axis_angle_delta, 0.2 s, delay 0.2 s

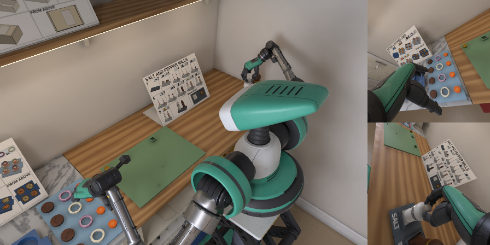R 434 -614 186, -1 0 -100, 66 75 0, 18, tips 15 30 124, 23 63 125, 6 63 125, -9 40 63, -21 39 57. L 342 480 239, 0 0 -100, -96 -26 0, 96, tips 15 12 123, 21 -106 124, 4 -106 125, -13 -107 122, -28 -104 102. Base. Camera -231 654 1037, 52 -55 -65, -73 -69 0

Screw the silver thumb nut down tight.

right position: 0.1 -0.1 0.1; rotation: -0.02 0.00 -1.00 40.7; gripper: 0.3; thumb: 0.1 1.4 -0.4; index: -0.1 -0.7 -0.2; middle: 0.0 -0.8 -0.3; ring: -0.1 0.0 -0.4; little: 0.0 0.0 -0.3
left position: 0.0 0.0 0.0
base: 0.0 0.0 0.0
